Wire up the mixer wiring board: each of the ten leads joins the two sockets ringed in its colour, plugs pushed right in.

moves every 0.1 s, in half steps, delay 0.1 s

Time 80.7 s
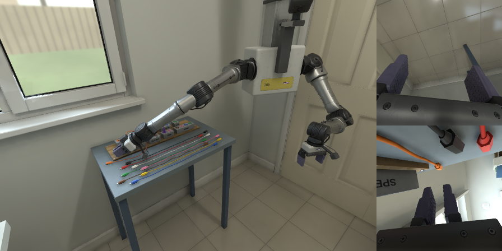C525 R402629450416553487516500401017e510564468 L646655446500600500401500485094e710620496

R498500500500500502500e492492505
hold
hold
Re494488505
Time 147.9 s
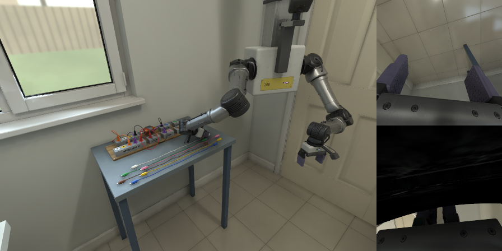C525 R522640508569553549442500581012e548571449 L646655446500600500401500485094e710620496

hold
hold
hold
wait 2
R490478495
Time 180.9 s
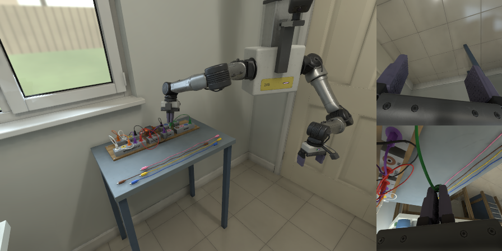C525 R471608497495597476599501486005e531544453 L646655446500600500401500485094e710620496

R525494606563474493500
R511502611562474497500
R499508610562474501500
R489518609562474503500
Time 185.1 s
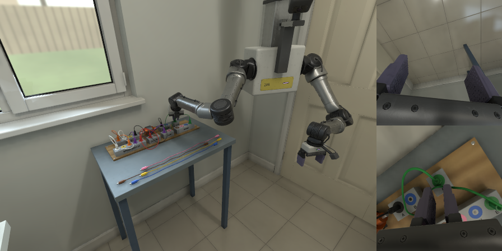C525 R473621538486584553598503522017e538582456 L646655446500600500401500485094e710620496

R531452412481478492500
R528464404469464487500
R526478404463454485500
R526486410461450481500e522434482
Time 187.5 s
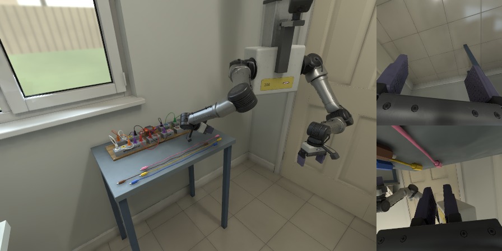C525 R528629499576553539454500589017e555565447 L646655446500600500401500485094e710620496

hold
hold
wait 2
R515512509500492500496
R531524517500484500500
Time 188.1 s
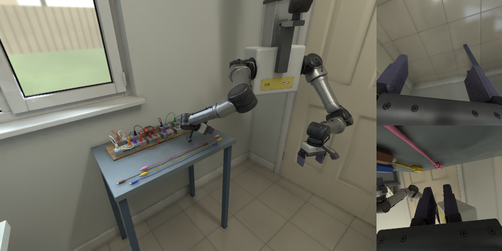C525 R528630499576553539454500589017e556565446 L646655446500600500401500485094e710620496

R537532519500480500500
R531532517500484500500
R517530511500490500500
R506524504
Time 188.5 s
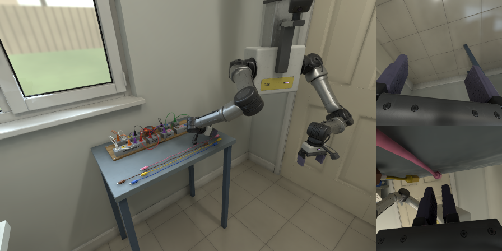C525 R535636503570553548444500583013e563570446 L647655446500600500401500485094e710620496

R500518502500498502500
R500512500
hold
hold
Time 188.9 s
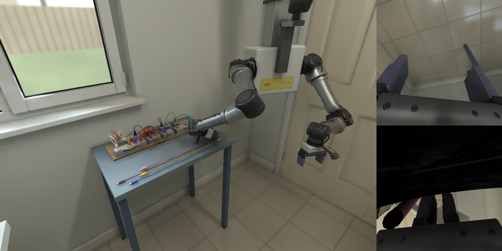C525 R535640503569553549443500582013e563572447 L646655446500600500401500485094e710620496

R500500500500500500487
hold
R500500500
hold
hold
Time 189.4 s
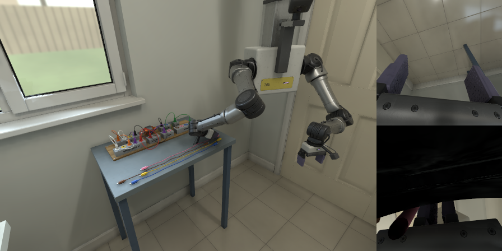C525 R535640503569553549443500582006e563572447 L646655446500600500401500485094e710620496

hold
hold
hold
R492476497
R484452495
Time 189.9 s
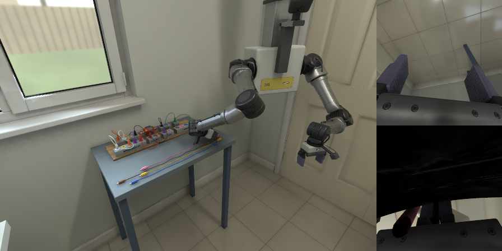C525 R534638503569553549443500582005e563571447 L646655446500600500401500485094e710620496

R468428493498506504500
R457416490495514508500
R454420480490530519500
R456432470485544531500
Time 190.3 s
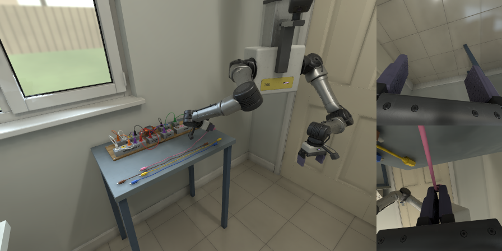C525 R527622500570560539452500588005e558559445 L646655446500600500401500485094e710620496

R459448468485552539500
R457460468487554541500
R452468474490556541500
R450474480494556542500
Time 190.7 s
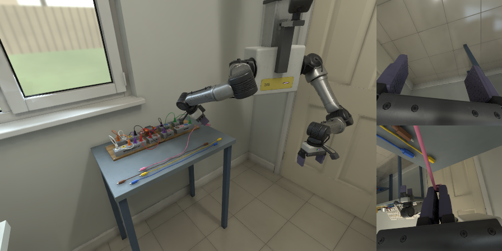C525 R517613494558581507489500599005e553547446 L646655446500600500401500485094e710620496

R447480487500556544500
R444482495504554545500
R442486503508554543500
R441488513513554541500
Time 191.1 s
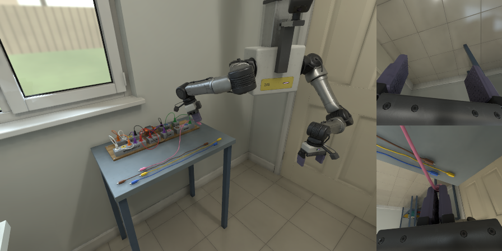C525 R504609493525597491534500594005e553545446 L646655446500600500401500485094e710620496

R442492523517554542500
R445496532521554540500
R450500540525554536500
R456502548527556534500
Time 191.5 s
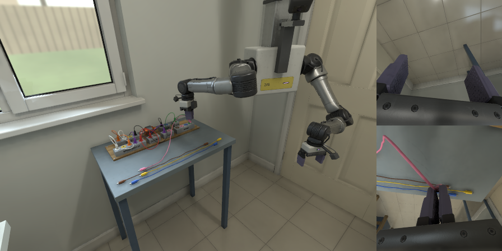C525 R494608499498600500564501577005e556551445 L646655446500600500401500485094e710620496

R461504557531556533500
R469510562534554529500
R475516564536554523500
R480522567538554521500
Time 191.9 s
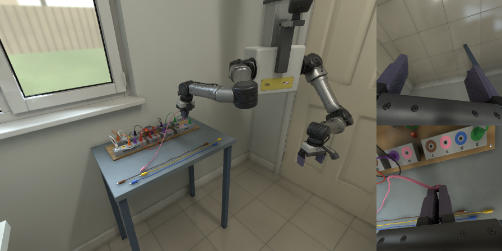C525 R487610511483595527588502547005e557564446 L646655446500600500401500485094e710620496

R482534569537548515500
R483546561529538510500
R484550543518524505500
R488546523
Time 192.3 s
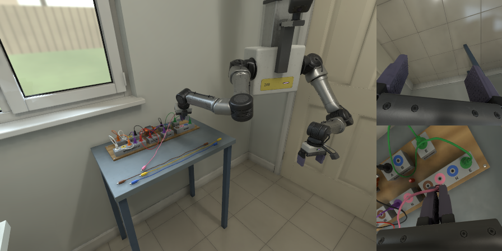C525 R483618523486585551598503521005e554579450 L646655446500600500401500485094e710620496

R493528509
hold
hold
hold
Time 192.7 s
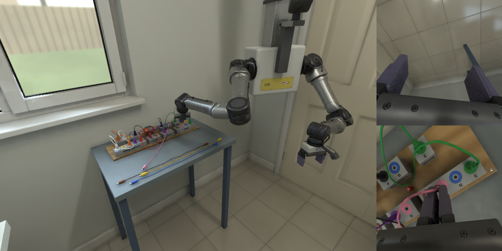C525 R482622525486585551598503520005e553581451 L646655446500600500401500485094e710620496

hold
hold
R500506500
R500512500
R500514500
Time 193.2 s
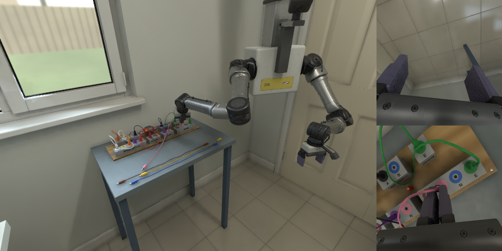C525 R482623525486585551598503520005e553582451 L646655446500600500401500485094e710620496

R502514500
R502514500
R502514498
R502514498
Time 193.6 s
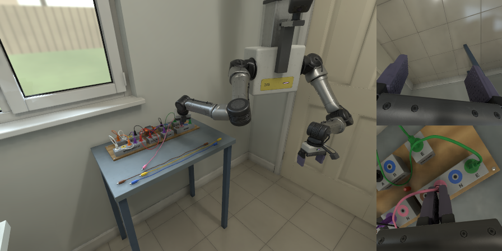C525 R483626525486585551598503520005e554583451 L646655446500600500401500485094e710620496

R504516498
R506520501
R508524501
R508522501
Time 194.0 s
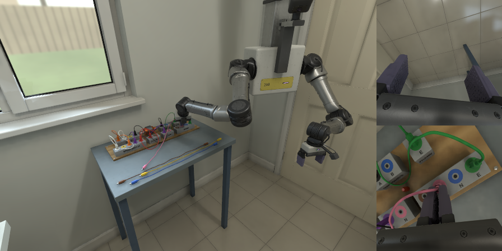C525 R483628524485584552598504521005e555585452 L646655446500600500401500485094e710620496

R510520499
hold
hold
hold
R504510500498500498500
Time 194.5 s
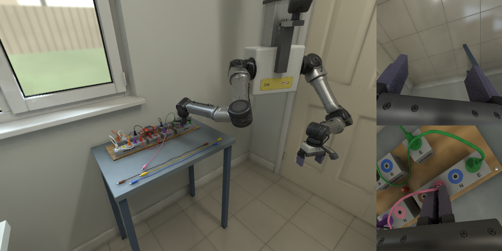C525 R483628524485583553598504521005e556585452 L645655446500600500401500485094e710620496

R502502500500500500512
R500502500
hold
R500500498
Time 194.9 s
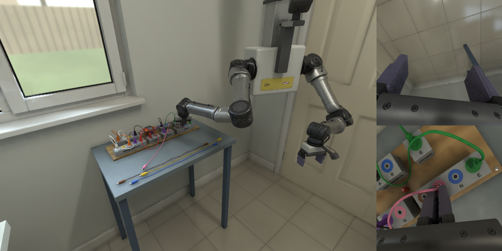C525 R483628524485583554598504521007e556585452 L646655446500600500401500485094e710620496

hold
hold
R500498498
R501482488
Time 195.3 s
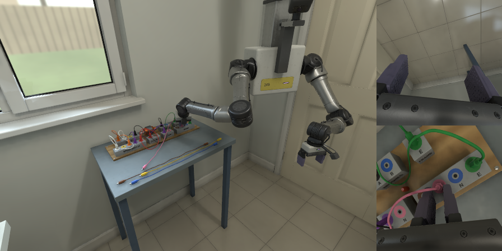C525 R483628524485583553598504521017e556585452 L646655446500600500401500485094e710620496

R503462470
R497448444496504500500
R488444423492510499500
R481452412480526496500
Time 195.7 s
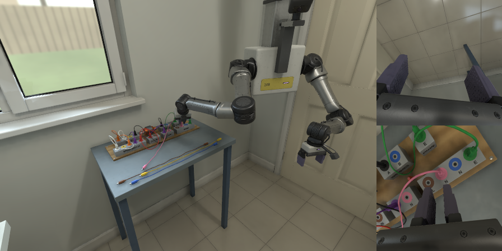C525 R482618514487585551598505518017e559577449 L646655446500600500401500485094e710620496

R477464412466540495500
R473476417456548498500
R469486421452550502500
R462494425449546506500
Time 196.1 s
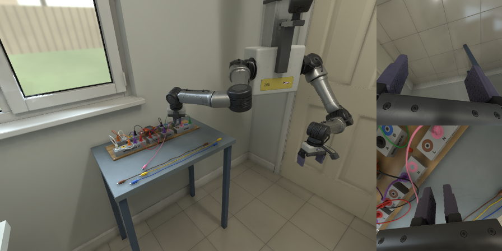C525 R477612496501596527599504485017e549561447 L646655446500600500401500485094e710620496

R456498426449542512500
R450502426446536518500
R444504425444530521500
R440510427442524525500
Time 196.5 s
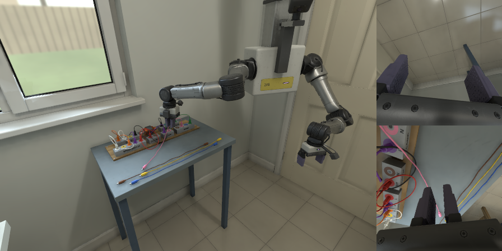C525 R467612480493599489591502458017e541550449 L646655446500600500401500485094e710620496

R436514428440516527500
R436518428439506531500
R438522429441496531500
R446530429443486531500
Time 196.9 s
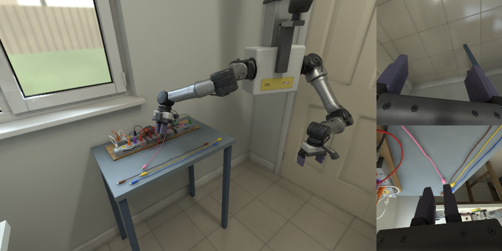C525 R453616465473583450588500452017e533547452 L646655446500600500401500485094e710620496

R450536430445480528500
R456544432452478524500
R463550439462480517500
R474548452479488510500
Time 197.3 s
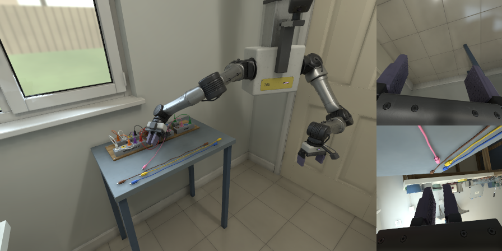C525 R443625449472554421594499466017e521555459 L646655446500600500401500485094e710620496

R483540468
R493526483
hold
hold
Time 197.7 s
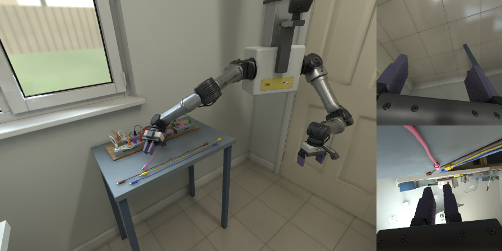C525 R442629446472553420594500467017e519559460 L646655446500600500401500485094e710620496

hold
hold
R494512481500504500496
R487526465500508500500
R487532459500510500500
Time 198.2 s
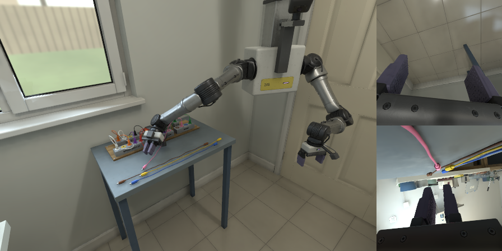C525 R441631444470553420594500465017e519561460 L646655446500600500401500485094e710620496

R491532469500510500500
R494530481
R497526492500504500500
R498518498
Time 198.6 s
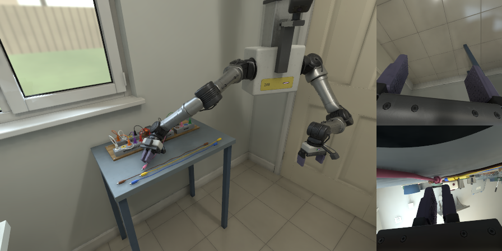C525 R439638438466553422592500460013e519565461 L646655446500600500401500485094e710620496

R500512498
R500506500
hold
R500502500502500500488
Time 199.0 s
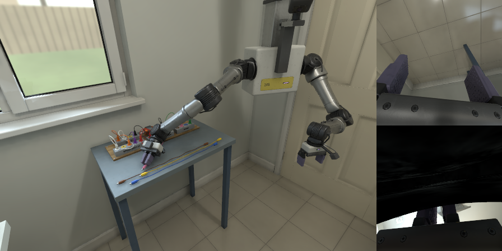C525 R439640437466553422591500459012e519566461 L646655446500600500401500485094e710620496

hold
R500502500500500500500
hold
hold
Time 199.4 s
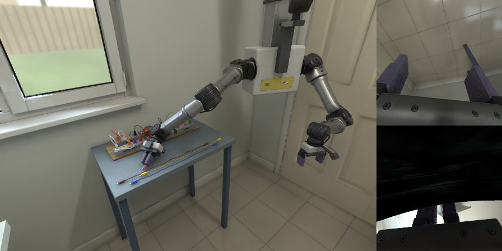C525 R439640438465553423591500459007e519566461 L646655446500600500401500485094e710620496

R502502500
hold
hold
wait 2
R505480508
